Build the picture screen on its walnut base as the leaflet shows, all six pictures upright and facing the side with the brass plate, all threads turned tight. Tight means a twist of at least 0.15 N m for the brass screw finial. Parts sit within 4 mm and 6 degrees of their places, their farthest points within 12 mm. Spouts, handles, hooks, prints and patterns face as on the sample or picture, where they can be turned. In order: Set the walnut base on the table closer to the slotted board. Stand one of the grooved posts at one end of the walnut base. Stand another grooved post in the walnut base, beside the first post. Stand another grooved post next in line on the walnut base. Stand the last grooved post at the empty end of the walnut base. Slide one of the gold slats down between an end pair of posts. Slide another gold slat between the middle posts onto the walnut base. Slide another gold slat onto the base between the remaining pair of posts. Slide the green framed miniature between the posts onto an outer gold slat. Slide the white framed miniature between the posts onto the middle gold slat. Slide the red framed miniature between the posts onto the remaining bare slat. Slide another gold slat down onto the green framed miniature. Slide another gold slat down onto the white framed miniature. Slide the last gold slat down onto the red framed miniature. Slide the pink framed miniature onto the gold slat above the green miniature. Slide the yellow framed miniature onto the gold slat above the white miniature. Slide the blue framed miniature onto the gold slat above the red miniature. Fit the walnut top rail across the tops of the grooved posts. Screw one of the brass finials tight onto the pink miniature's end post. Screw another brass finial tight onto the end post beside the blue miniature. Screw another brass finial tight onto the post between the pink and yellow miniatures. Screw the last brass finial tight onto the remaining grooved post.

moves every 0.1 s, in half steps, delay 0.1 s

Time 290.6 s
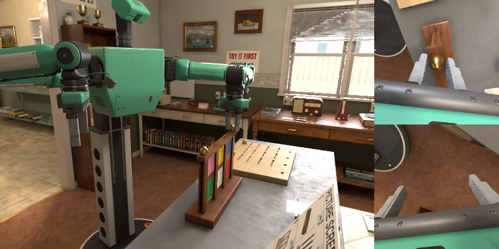C515 R427557419500600500520500402110e335512426 L545572502499600500572501430034e573522591

Le500494500
Re503512497 L499502504500500500466
Le499494498
Re506504498
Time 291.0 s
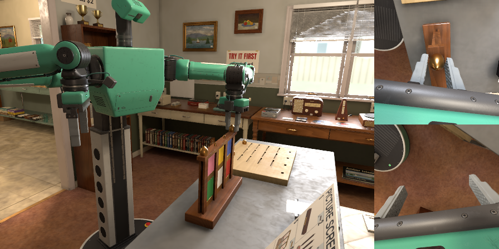C515 R428556419500600500520500402110e335512426 L545572502499600500574501433024e573521591

Le499498498
Re505508496
Le499494498
Re506506498
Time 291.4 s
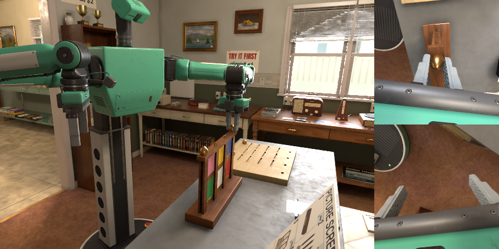C515 R428556419500600500520500402110e335512426 L545572502499600500574501433024e573521591

Le499500498
Re505508496
Le499498498
Re503510497
